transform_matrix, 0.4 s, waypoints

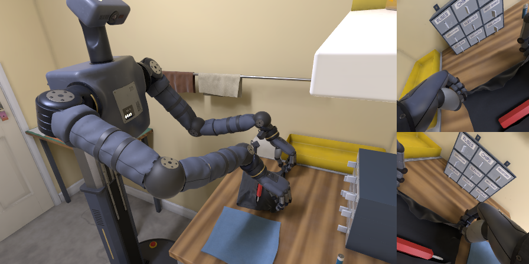R 625 12 175, 5 7 -100, 99 -10 5, 0, tips 16 48 121, 22 57 125, 4 56 124, -12 53 122, -27 55 109. L 642 211 175, -3 -10 -99, -99 10 2, 0, tips 17 -49 120, 19 -61 125, 4 -56 124, -12 -54 122, -27 -56 109. Base. Camera 608 -654 768, -32 84 -44, 95 31 -8
right matrix: 0.095 0.994 0.054 0.625 0.993 -0.099 0.068 0.012 0.073 0.048 -0.996 0.175; gripper: 0.000; thumb: 0.016 0.048 0.121; index: 0.022 0.057 0.125; middle: 0.004 0.056 0.124; ring: -0.012 0.053 0.122; little: -0.027 0.055 0.109
left matrix: -0.098 -0.995 -0.033 0.642 -0.990 0.101 -0.102 0.211 0.104 0.023 -0.994 0.175; gripper: 0.000; thumb: 0.017 -0.049 0.120; index: 0.019 -0.061 0.125; middle: 0.004 -0.056 0.124; ring: -0.012 -0.054 0.122; little: -0.027 -0.056 0.109
base: 0.000 0.000 0.000

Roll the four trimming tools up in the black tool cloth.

right matrix: 0.096 0.994 0.054 0.631 0.993 -0.099 0.068 0.010 0.073 0.047 -0.996 0.192; thumb: 0.019 0.070 0.108; index: 0.020 0.040 0.117; middle: 0.005 0.049 0.121; ring: -0.012 0.052 0.122
left matrix: -0.098 -0.995 -0.034 0.645 -0.990 0.101 -0.102 0.211 0.105 0.023 -0.994 0.191; thumb: 0.019 -0.068 0.109; index: 0.020 -0.042 0.118; middle: 0.004 -0.050 0.121
